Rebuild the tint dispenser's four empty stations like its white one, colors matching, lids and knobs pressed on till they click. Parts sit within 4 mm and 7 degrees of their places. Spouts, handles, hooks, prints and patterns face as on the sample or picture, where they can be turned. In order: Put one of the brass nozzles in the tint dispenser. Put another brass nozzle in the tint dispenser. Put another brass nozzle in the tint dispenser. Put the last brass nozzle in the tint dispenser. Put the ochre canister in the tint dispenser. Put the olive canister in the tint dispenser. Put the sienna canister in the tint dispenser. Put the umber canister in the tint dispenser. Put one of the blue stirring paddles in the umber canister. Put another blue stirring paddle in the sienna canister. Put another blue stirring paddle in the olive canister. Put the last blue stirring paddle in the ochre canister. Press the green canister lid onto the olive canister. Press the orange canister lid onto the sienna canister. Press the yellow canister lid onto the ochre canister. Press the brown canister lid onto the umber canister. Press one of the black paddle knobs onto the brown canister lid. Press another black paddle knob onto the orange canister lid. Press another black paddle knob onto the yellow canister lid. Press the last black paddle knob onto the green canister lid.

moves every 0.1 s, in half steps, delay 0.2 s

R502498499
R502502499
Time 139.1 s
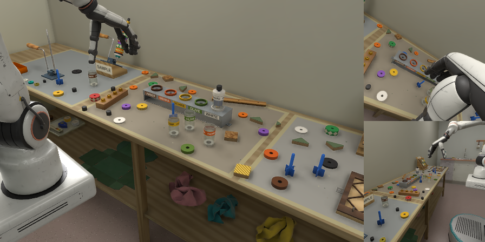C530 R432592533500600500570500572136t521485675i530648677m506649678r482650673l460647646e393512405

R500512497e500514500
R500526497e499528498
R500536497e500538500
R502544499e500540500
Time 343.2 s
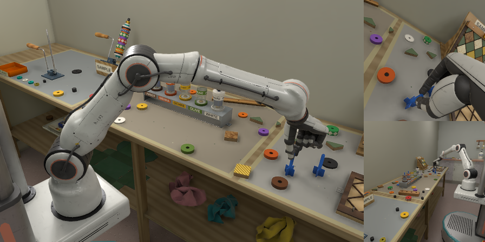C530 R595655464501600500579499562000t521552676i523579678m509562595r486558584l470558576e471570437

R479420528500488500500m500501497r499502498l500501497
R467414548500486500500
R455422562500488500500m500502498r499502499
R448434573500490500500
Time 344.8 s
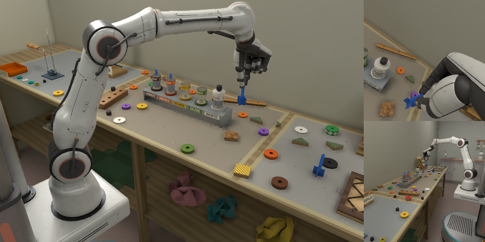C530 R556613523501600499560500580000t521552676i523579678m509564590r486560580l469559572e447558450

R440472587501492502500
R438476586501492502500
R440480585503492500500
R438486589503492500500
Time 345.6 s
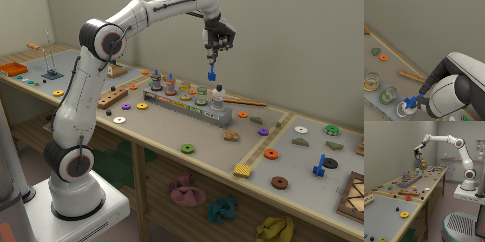C530 R529605562501600499548500587000t521552676i523579678m509564590r486560580l469559572e443559461

R480548526
R494536505
R500516497
hold
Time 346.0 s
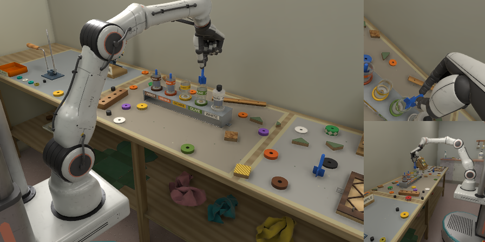C530 R522614572501600499544500590000t521552676i523579678m509564590r486560580l469559572e442560465

hold
hold
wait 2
R502498496
hold
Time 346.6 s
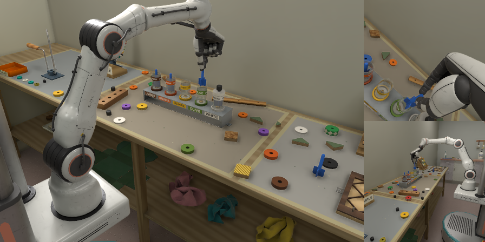C530 R523616572501600500544499590000t521552676i523579678m509564590r486560580l469559572e442560465

hold
hold
R497506497504506499500
R496514498506510498500
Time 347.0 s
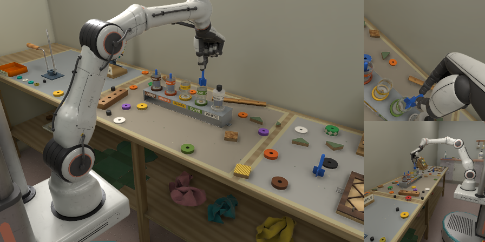C530 R523616572501600500544499590000t521552676i523579678m509564590r486560580l469559572e442560465

R496520498504508499500
R499526498
R499542498
R499556498
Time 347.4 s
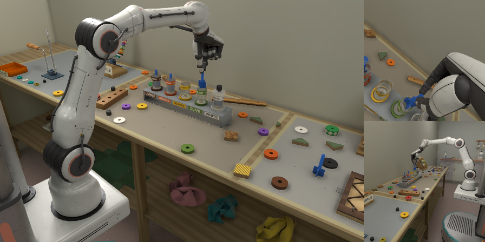C530 R522619572502600503549497587000t521552676i523579678m509564590r486560580l469559572e440559463

R499556498
R499546498
R497530497
R497518497
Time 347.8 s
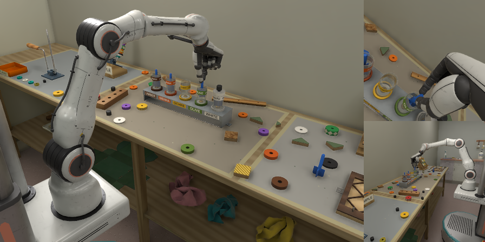C530 R523632573501600503549497587000t521552676i523579678m509564590r486560580l469559572e441559464

hold
hold
hold
hold
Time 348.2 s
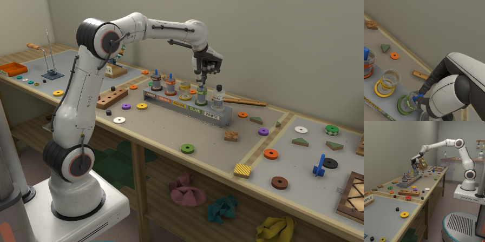C530 R522635573501600503549497587000t521552676i523579678m509564590r486560580l469559572e441559464

hold
Rt501506498i501494498
Rt500501500i500499500
Rt500499500i500501500
Rt500498500i500502500
Rt500498500i500502500
Rt500498500i499503500
Rt500497500i499504500
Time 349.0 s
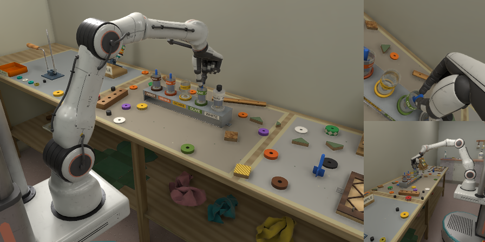C530 R522635573501600503549497587001t521550676i523580678m509564590r486560580l469559572e441559464

Ri499505500m500498504r500499502l501498504
Rm500499505r500497509l500498505
Ri500503500m499498511r501498508l500497509
Rt501499500r501499504
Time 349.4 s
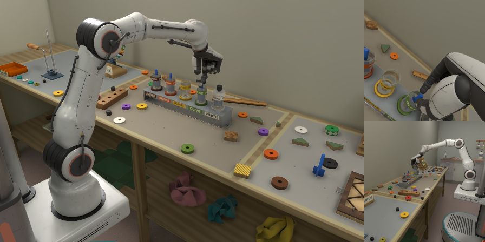C530 R522635573501600503549497587006t521547676i522585678m509563591r486560580l469559573e441559464

Rm500501506r500500503l501500504
Rm500500503r499500503l501500502
Rm500500503l501500502
Rm500500503r500500503l500500502
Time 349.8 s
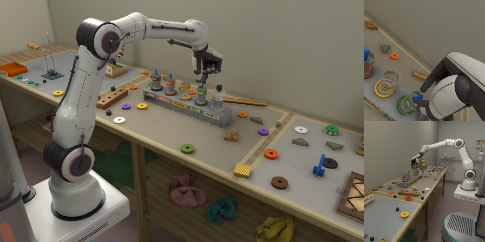C530 R522635573501600503549497587008t522546676i522588678m509562601r487558588l469556581e441559464

R499486498t500493500i499506500m500500503r500500503l501500502
R500464497t500490500i499509500
R508444488499506498500l501499501
R523438474497518500500
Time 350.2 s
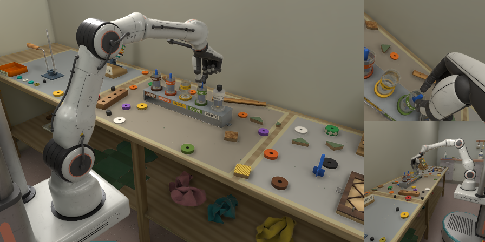C530 R522635573501600503549497587008t522546676i522588678m509562604r486558592l469556583e441559464

R542446453498524501500
R560466434500522500500
R568484422500518500500
R570496418500516500500
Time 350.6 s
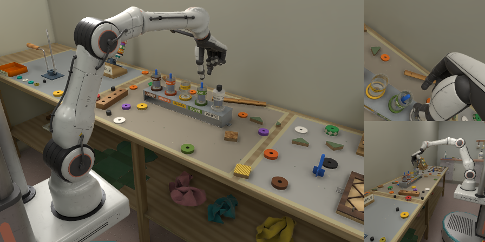C530 R526624569502600502556497583022t522536676i522596678m509562606r486558593l470555585e440558461

R570504421498514501500
R570508421498512501500
R570510421499510498500
R568512419499510498500
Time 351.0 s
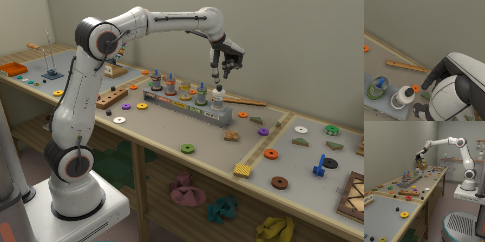C530 R542621550501600502568498573022t522536676i522596678m509562606r486558593l470555585e442558457

R567514420499512498500
R568516422499514498500
R570516421499514498500
R568516422497514500500
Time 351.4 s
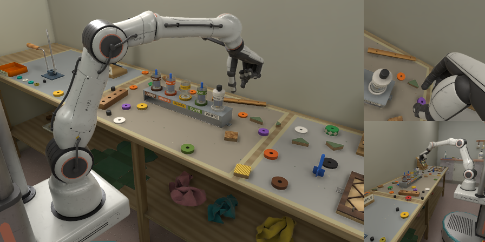C530 R558624533501600502574498568022t522536676i522596678m509562606r486558593l470555585e447559454

R570516421497514500500
R570516421500514500500
R568516422499516498500
R568514422499516498500
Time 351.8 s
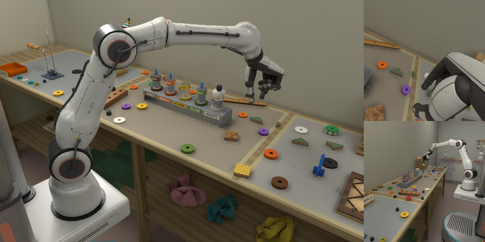C530 R573628516501600501580499559022t522536676i522596678m509562606r486558593l470555585e454561452

R568514422499512498500
R568516422499510498500
R568518422499510498500
R566518423500510497500
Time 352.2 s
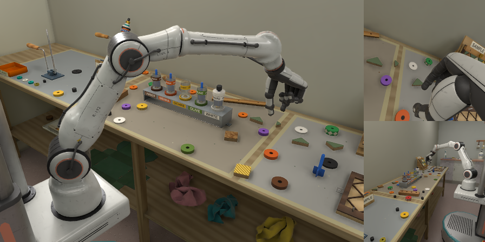C530 R589632498500600501586499551022t522536676i522596678m509562606r486558593l470555585e463566449

R568518422500510497500
R566520423499512498500
R566524423499514498500
R563526428499516498500
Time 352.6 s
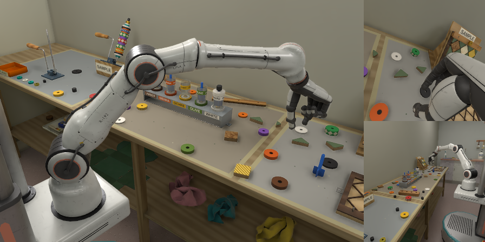C530 R604636481500600501590499544022t522536676i522596678m509562606r486558593l470555585e474574445

R554526436499516498500
R534526460499514498500
R518518478499512498500
R506506495
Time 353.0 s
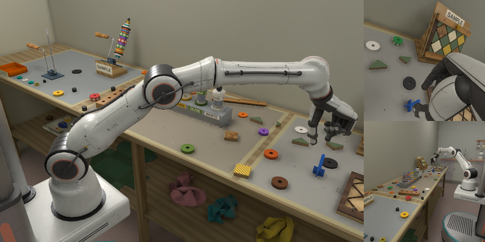C530 R618642466500600500594500534022t522536676i522596678m509562606r486558593l470555585e486586441

hold
hold
hold
hold
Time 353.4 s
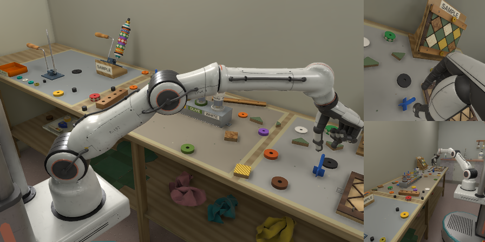C530 R620645463500600500596500529022t522536676i522596678m509562606r486558593l470555585e487588441

hold
R494496502
hold
hold
hold
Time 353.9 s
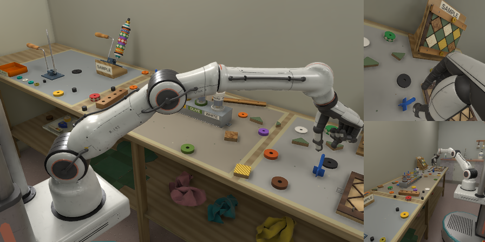C530 R620645463500600500596500529022t522536676i522596678m509562606r486558593l470555585e487588441

R498516501
R498532504
R498538504
R498530501
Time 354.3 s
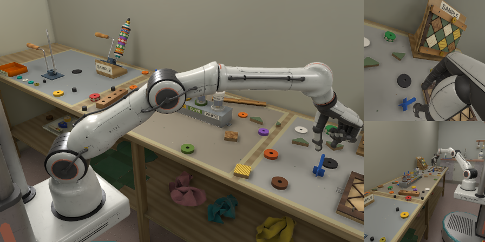C530 R620645463500600500596500529022t522536676i522596678m509562606r486558593l470555585e487588441

R497522500
R497516500
R497506500
hold
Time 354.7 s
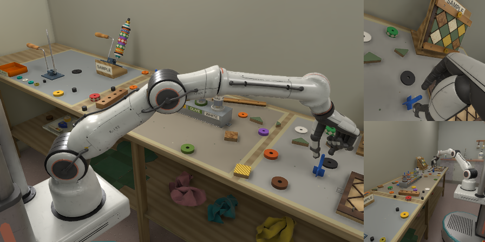C530 R620653464500600500596500529022t522536676i522596678m509562606r486558593l470555585e487588441

hold
hold
Rt500504500i500496500
hold
Ri500496500
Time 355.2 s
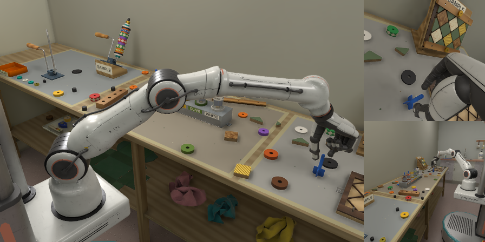C530 R620655464500600500596500529022t522536676i522596678m509562606r486558593l470555585e487588441

Rt500503500i500496500
Rt500503500i500496500
Ri500495500
Rt499503500i500495500
Rt499503500i500495500
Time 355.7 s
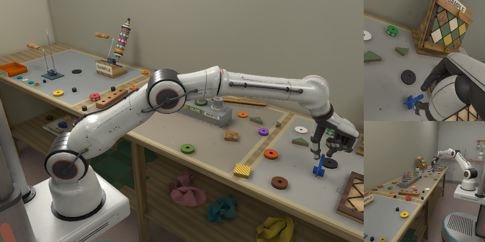C530 R620655464500600500596500529014t522541676i522591678m509561606r486558593l470555585e487588441

Ri500495500
Rt500503500i500495500
Rt500503500i500495500
Rt500503500i501495500
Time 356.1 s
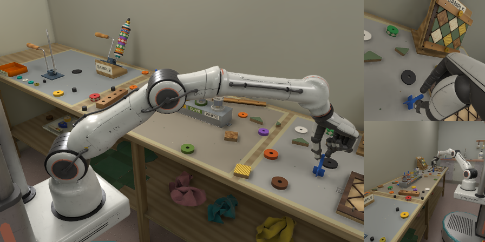C530 R620655464500600500596500529008t521544676i522585678m509561606r486558593l470555585e487588441

Rt500503500i501495500
Rt500504500i501494500
Ri500494500
Rt500503499i500496498m500500499l500500499
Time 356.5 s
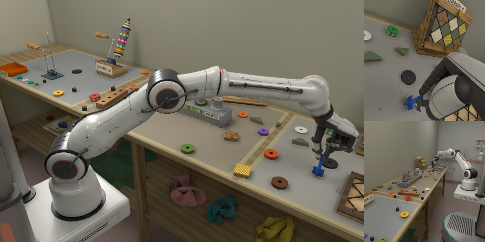C530 R620655464500600500596500529001t521548676i523579679m509561606r486558593l470555585e487588441

Rt501508497i501492496m500500496r500500496l500501497
Rt501512496i502489495m500499495l501500496
Rm500500495r500500496l501501496
Rt501511497i502488496m500500495r500500496l501501496
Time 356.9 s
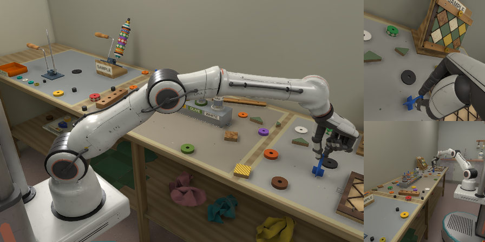C530 R620655464500600500596500529000t521548676i523577678m509562604r486558593l470556584e487588441

Rm500500495r500500496
Rm500500496r500501496l501501497
Rm500500496r500501496l500501497
R497484500m500500496r500501496l500501497
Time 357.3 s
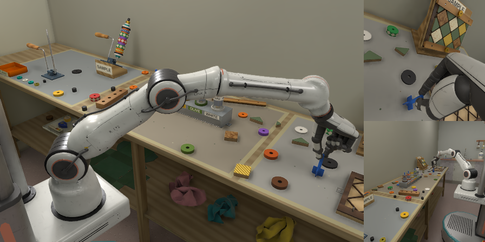C530 R620655464500600500596500529000t521549676i523577678m509561598r486557588l470557579e487588441

R496462501
R483440511499498498500m500501496r499501497l500501497
R460428527500496500500
R439428542500496500500
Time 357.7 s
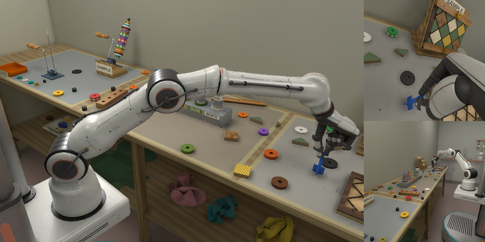C530 R620652464500600500596500529000t521549676i523577678m509562593r486558583l470558575e487587441

R425440550m500502498r500502498l500501499
R417454557500498500500
R414464559
R413470560500498503500
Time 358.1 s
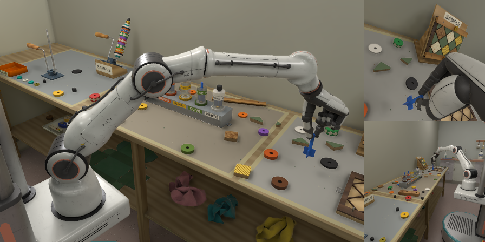C530 R609638472501600500595499531000t521549676i523577678m509563590r486559580l469559573e476575443

R411476562500496503500
R412476563
R413476565500498503500
R415476566500498503500
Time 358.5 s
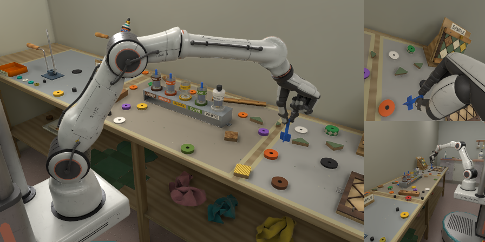C530 R590631485502600500594498533000t521549676i523577678m509565589r486561579l469560572e459563446

R418476567
R419476568500496503500
R419476571
R419476575501496502500
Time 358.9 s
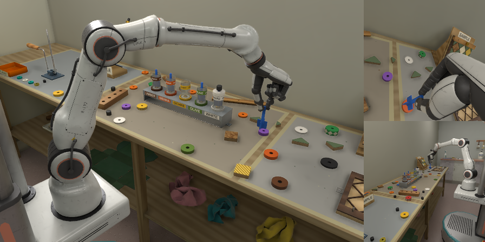C530 R574627498502600500594498534000t521549676i523577678m509565589r486561579l469560572e445557447

R424476574
R427476575
R426476578500498503500
R429476578500496503500
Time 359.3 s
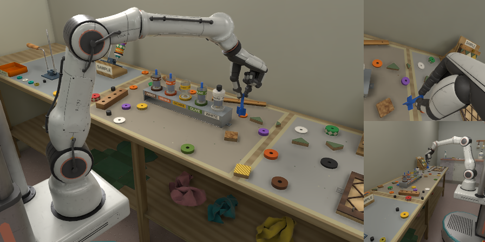C530 R557622514502600500593498536000t521549676i523577678m509565589r486561579l469560572e436554447

R429476581
R433476580501496502500
R436474583
R437476584
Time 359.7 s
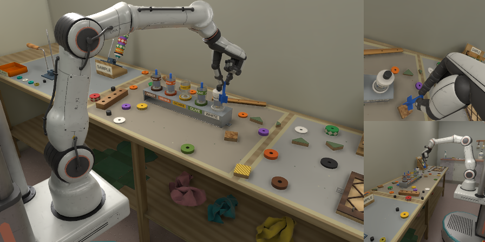C530 R539617533501600500593499537000t521549676i523577678m509565589r486561579l469560572e431553450

R438476586501496502500
R441476586
R442476588
R444480589501498502500
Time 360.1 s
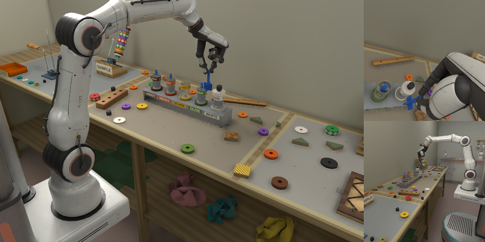C530 R526611552501600500592499539000t521549676i523577678m509565589r486561579l469560572e431554455

R444486589500496500500
R444500586
R447520581501496502500
R461536563
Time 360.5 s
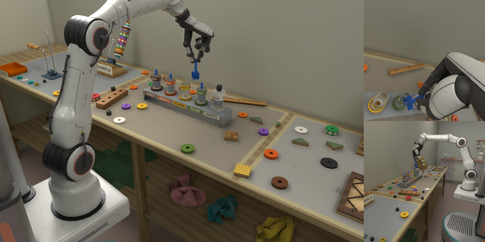C530 R513607572501600500591499541000t521549676i523577678m509565589r486561579l469560572e433558466

R480542532
R492532509
R500512497
hold
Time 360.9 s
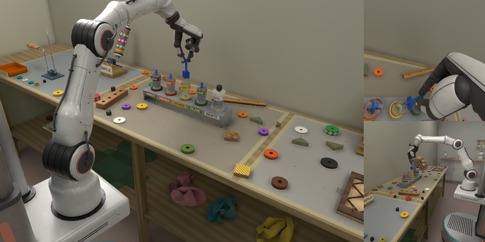C530 R505613586501600499591500542000t521549676i523577678m509565589r486561579l469560572e433562475

Rt503511497
hold
R500498497
hold
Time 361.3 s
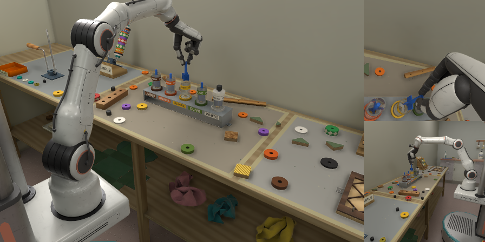C530 R505616587500600500591500542000t521549676i523577678m509565589r486561579l469560572e433562475

R503498495
hold
hold
hold
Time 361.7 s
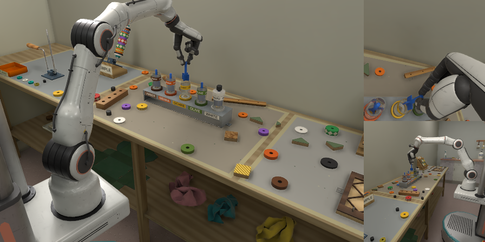C530 R505616587500600500591500542000t522549676i523576678m509565589r486561579l469560572e433562475

R497508497500500497500
R496518495
R497526497
R499530498
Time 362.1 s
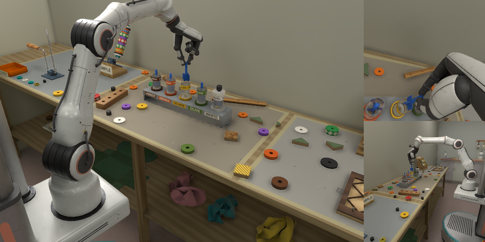C530 R505617586501600500591499542000t522549676i523576678m509565589r486561579l469560572e433562474

R499544498
R500554497t501512497
R499552496
R499540496
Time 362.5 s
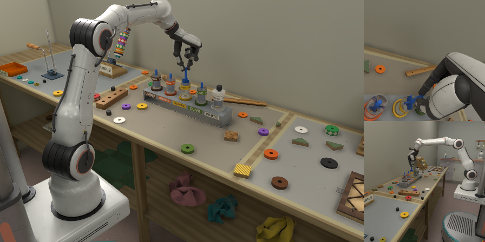C530 R505625586501600500591499542000t522549676i523576678m509565589r486561579l469560572e432561474

R500526497
R500516497
R500508497
hold
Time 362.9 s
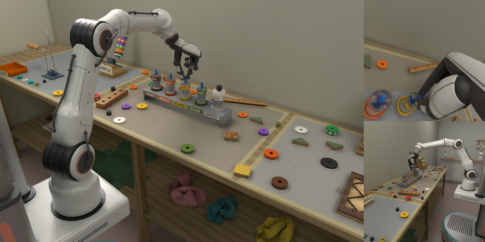C530 R505634586501600500591499542000t522550676i523577678m509565589r486561579l469560572e433562474

hold
Rt501508498i502491497
Rt500503499i500497499
Rt500499500i500501500
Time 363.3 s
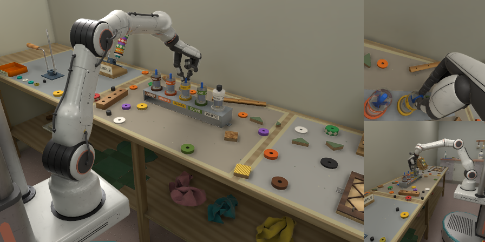C530 R505636586501600500591499542000t522550676i523577678m509565589r486561579l469560572e433562474

Rt500499500
Rt500498500i500502500
Rt500498500i499502500
Rt500495500i499507500m500499502r500499502l500499502
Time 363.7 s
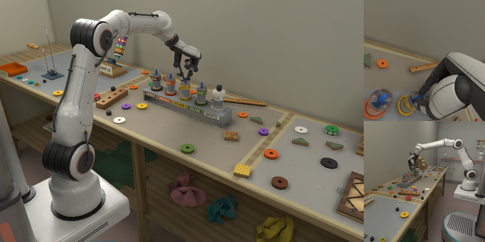C530 R505636586501600500591499542002t521548676i523578678m509565589r486561579l469560572e433562474

Ri499509500m500498509r500496504l500500504
Rt500498500i499507500m500499506r500498509l500498505
Rt500501500m500499509r500499506l501497508
Rt500502500m499501505r500500504l501498505
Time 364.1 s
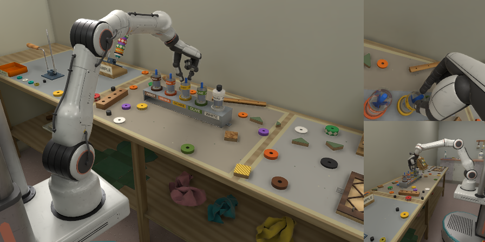C530 R505636586501600500591499542010t521543676i522585678m509563594r486558582l468559575e433562474

Rm499501505r500500503
Rm500500503r500500503l501500502
Rm500500503r500500503
Rr500500503l501500502
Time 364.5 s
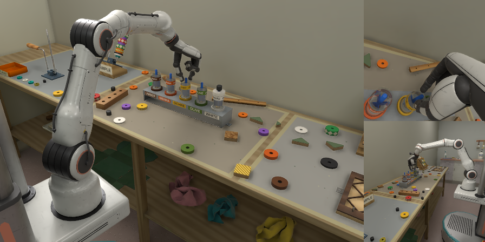C530 R505636586501600500591499542010t521545676i522587678m509563601r486557588l469557581e433562474

R500496497m500500502r500500503l500499502
R500484497m500499502
R500472497l500499501
R500468497
R500474497501500502500
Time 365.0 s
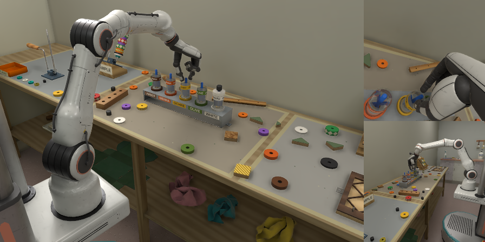C530 R505635586501600500591499542009t521545676i522587678m509563604r486557593l469556584e433562474

R500486497l501500500
hold
hold
Ri500501500
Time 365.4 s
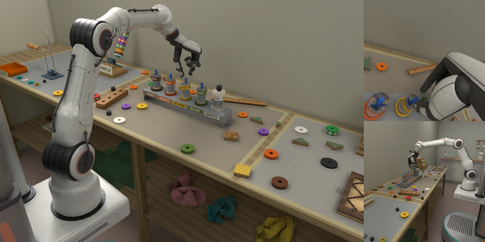C530 R505629586501600501591499542009t521545676i522587678m509562605r486557593l469555585e433561474

Rt500494502i500509502m499500506
Rt499476504i499529504m498503528
Rt500455502i506544502m497532559
Rt501450497i510547497m498577563
Rt501463495m501574541
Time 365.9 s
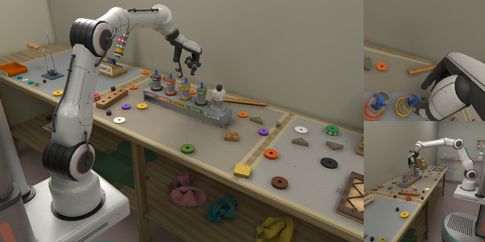C530 R505630586501600501591499542033t521530680i522607682m507562624r486557593l470556584e433561474

Ri507517496m503552513
Rt500493498m503522500
hold
hold
